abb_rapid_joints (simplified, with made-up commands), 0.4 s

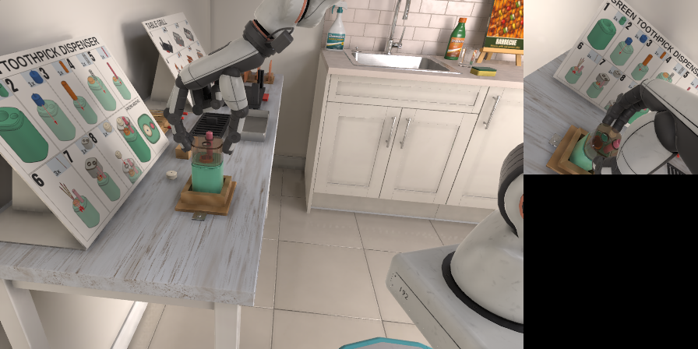R joints 50 -3 121 27 36 -64, 462 -337 942, 4 -2 -100, 93 -36 4, 52, tips 22 28 177, 34 102 178, 9 102 177, -14 61 80, -31 59 73. Torso joints 411. Camera 544 266 1208, -27 -84 -48, -96 27 6
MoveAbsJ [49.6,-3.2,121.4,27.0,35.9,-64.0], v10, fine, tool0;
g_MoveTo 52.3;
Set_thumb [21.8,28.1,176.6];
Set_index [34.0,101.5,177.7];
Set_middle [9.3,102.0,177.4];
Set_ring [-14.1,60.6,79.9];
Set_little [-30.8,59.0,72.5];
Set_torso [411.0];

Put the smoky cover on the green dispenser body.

MoveAbsJ [49.6,-2.9,121.6,27.7,35.3,-64.5], v10, fine, tool0;
g_MoveTo 37.4;
Set_thumb [23.0,42.8,174.3];
Set_index [33.3,94.6,176.5];
Set_middle [8.3,95.9,176.4];
Set_ring [-14.3,61.0,79.7];
Set_little [-30.1,58.5,73.0];
